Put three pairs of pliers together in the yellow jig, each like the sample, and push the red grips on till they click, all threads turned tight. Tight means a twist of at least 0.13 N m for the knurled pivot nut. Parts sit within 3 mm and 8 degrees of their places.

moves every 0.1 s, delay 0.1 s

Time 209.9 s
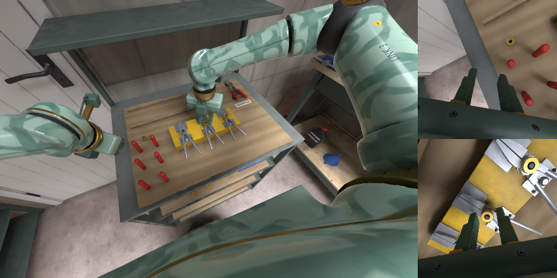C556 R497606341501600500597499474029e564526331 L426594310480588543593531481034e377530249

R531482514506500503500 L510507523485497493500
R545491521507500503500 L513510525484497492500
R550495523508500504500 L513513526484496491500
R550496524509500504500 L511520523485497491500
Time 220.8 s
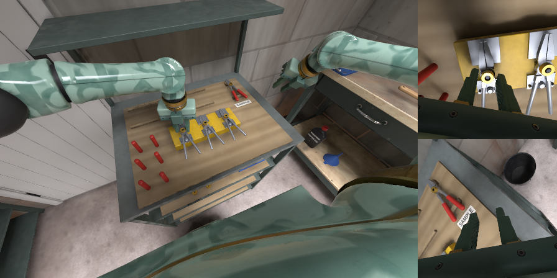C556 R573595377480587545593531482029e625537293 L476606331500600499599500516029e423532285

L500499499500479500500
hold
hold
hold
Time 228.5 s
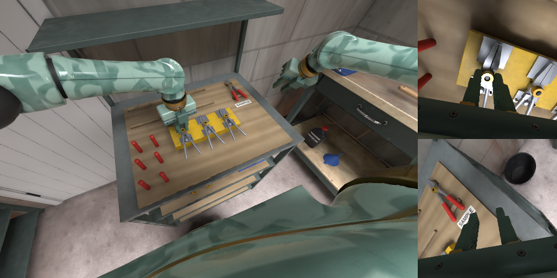C556 R573595377480587545593531482029e625537293 L476606331501600500588500547019e424530285

L500500499500552500500
L500500499500553500500
L500501499500553500500
L500501499500553500500
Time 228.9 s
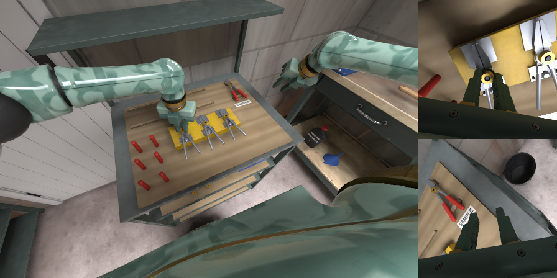C556 R573595377480587545593531482029e625537293 L476606331501600500597499475019e422536285

L500501499500554501500
L500500499500554501500
L500500499500553501500
L500501499500553500500
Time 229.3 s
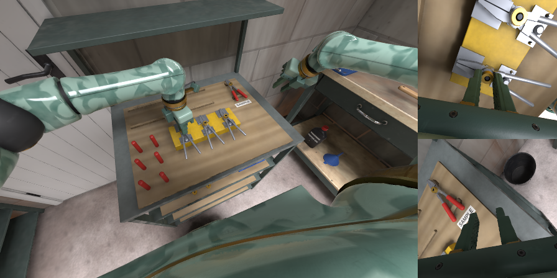C556 R573595377480587545593531482029e625537293 L476606331501600500551500414019e421542284

L500501499500554500500
L500500499500554500500
L500500499500553501500
L501500499500553501500
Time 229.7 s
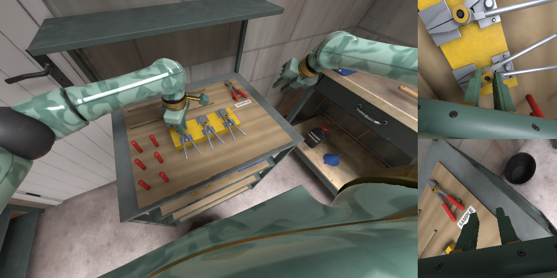C556 R573595377480587545593531482029e625537293 L476606331501600500475500403019e421548284

L501500499500554500500
L501500499499554500500
L501500499500553500500
L501500499500553500500
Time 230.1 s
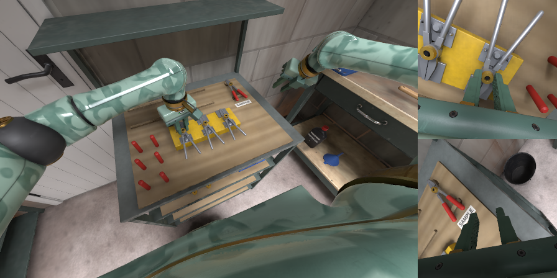C556 R573595377480587545593531482029e625537293 L476606331500600500414499449019e422553283

L501500499500554499500
L501500499500554499500
L501500499500554499500
L502500499500553500500
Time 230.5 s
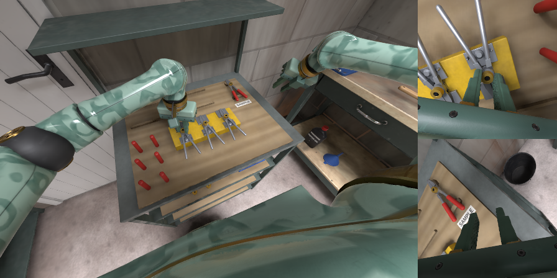C556 R573595377480587545593531482029e625537293 L476606331500600500403500525019e423558282

L502500499500553500500
L502500499499550499500
L502500499499532499500
L502500499500512499500
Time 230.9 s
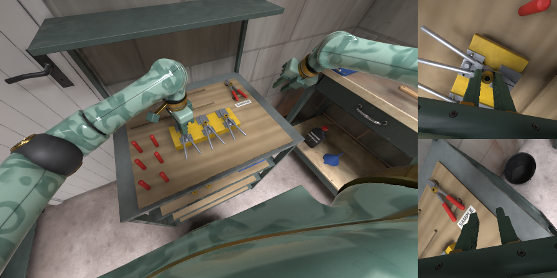C556 R573595377480587545593531482029e625537293 L475606331500600500444500583019e424562281

hold
hold
L502500499500500500510
hold
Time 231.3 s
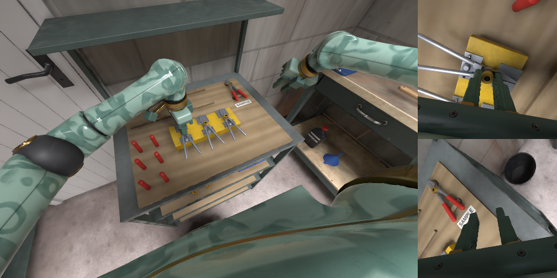C556 R573595377480587545593531482029e625537293 L475606331500600501448499586021e425563281

hold
L500500499500499499500
L500500499500496499500
L500499500500478500500
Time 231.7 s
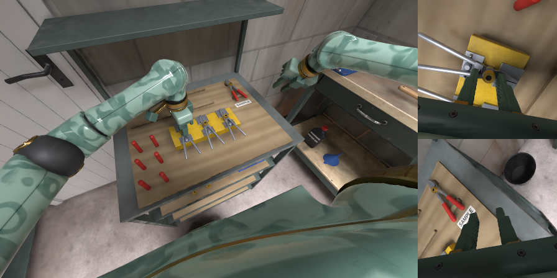C556 R573595377480587545593531482029e625537293 L476607331500600501448500585029e425563281

L500499500500458500500
L500499499500448500500
L499499499500447500500
L499499500500447500500
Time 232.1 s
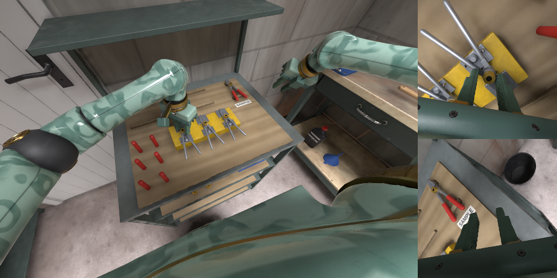C556 R573595377480587545593531482029e625537293 L476606331500600500409500541029e423560282

L500500500500446500500
L500499500500446500500
L499499499500447500500
L499499499500447500500
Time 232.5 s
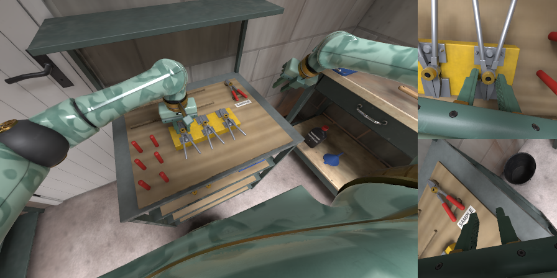C556 R573595377480587545593531482029e625537293 L476606331500600500407500464029e422554283

L500499500500446500500
L500499500500446499500
L501499500501447499500
L500500499500447500500
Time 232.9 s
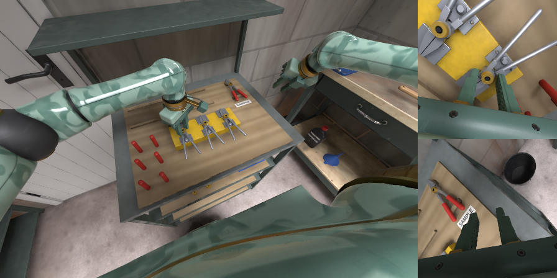C556 R573595377480587545593531482029e625537293 L476606331501600500459500409029e421549284

L500500499500447500500
L500499500500447500500
L500499500500446500500
L500499500500446500500
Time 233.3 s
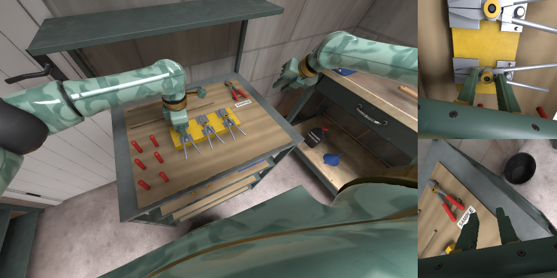C556 R573595377480587545593531482029e625537293 L476606331500600500535500406029e421544284

L500499499500447499500
L499499499500447499500
L499499500500446500500
L500499500500446500500
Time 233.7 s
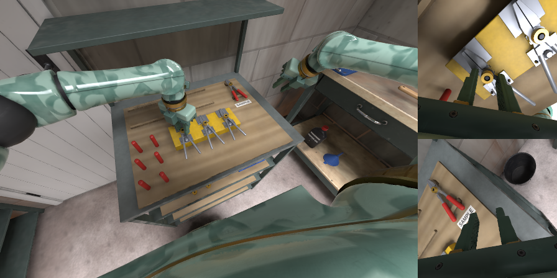C556 R573595377480587545593531482029e625537293 L476606331501600500591499459029e422538285

L500499500500447500500
L499499499500447499500
L499499500500450499500
L500499499500468500500
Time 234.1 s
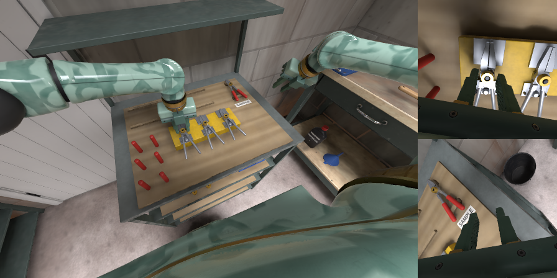C556 R573595377480587545593531482029e625537293 L476606331501600500594499535029e423532285

hold
hold
L499500500500500500482
hold
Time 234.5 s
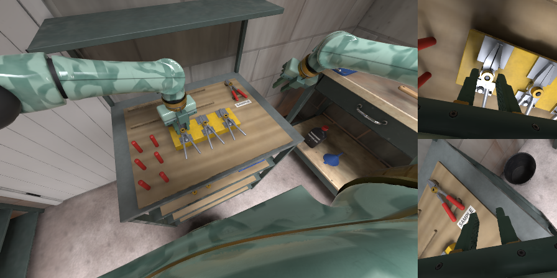C556 R573595377480587545593531482029e625537293 L476606331500600500585500552029e424530285

hold
hold
L500499499500504500500
L500500499500522500500
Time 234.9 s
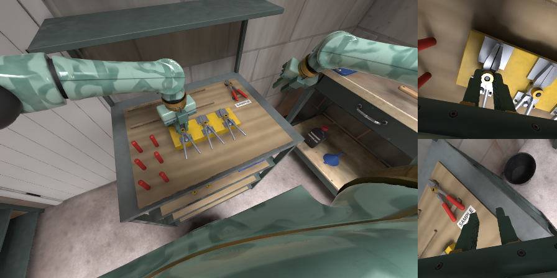C556 R573595377480587545593531482029e625537293 L476606331500600500585500552019e424530285

L500500499500542500500
L500500499500552500500
L500500499500553500500
L500501499500553500500
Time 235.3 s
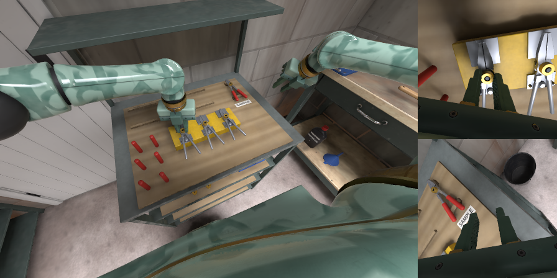C556 R573595377480587545593531482029e625537293 L476606331501600500600499495019e422534285

L500501499499554500500
L500501499499554501500
L500500499500553501500
L500500499500553500500
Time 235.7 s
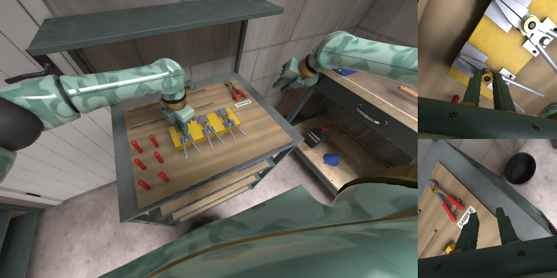C556 R573595377480587545593531482029e625537293 L476606331501600500567499426019e421541284

L500500499500554500500
L501500499500554500500
L501500499500553500500
L501500499500553500500
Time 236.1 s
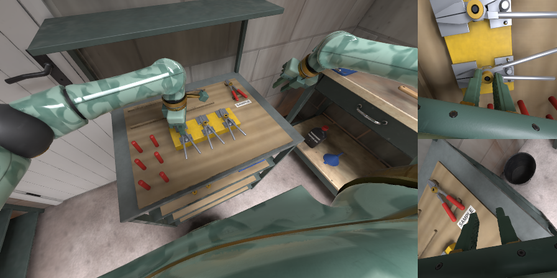C556 R573595377480587545593531482029e625537293 L476606331500600500495500400019e421547284

L501500499500554500500
L501500499500554500500
L501500499500553500500
L501500499500553500500
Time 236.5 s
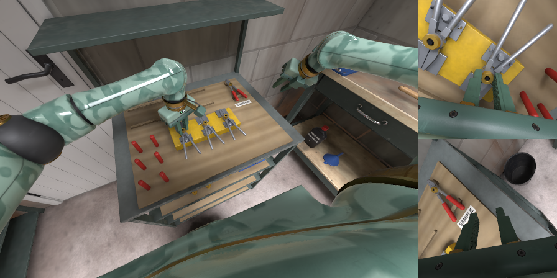C556 R573595377480587545593531482029e625537293 L476606331500600500426500433019e422552283

L501500499500554499500
L501500499500554499500
L501500499500554500500
L501500499500553500500
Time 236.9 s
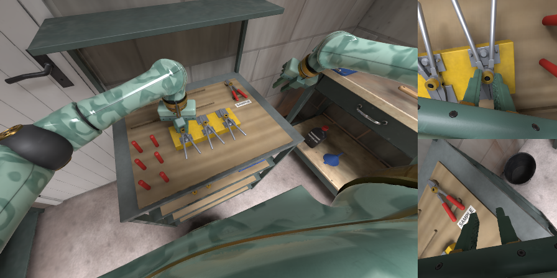C556 R573595377480587545593531482029e625537293 L476606331500600500400500505019e423557282

L502500499500553499500
L502500499500554499500
L502500499500550499500
L502500499499532500500
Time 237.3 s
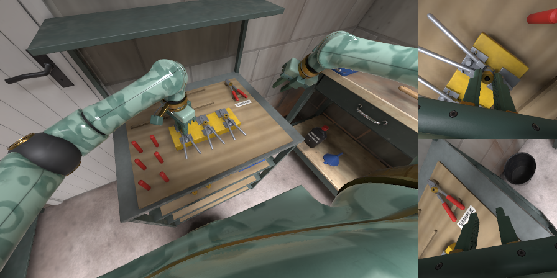C556 R573595377480587545593531482029e625537293 L476606331500600501433499574019e424562281

hold
L502500499500502499500
hold
hold
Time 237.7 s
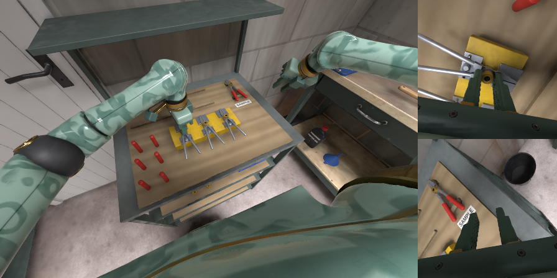C556 R573595377480587545593531482029e625537293 L476607331500600501448499586019e425563281

L502500499500499500510
hold
L501500499500496499500
L500499499500478499500
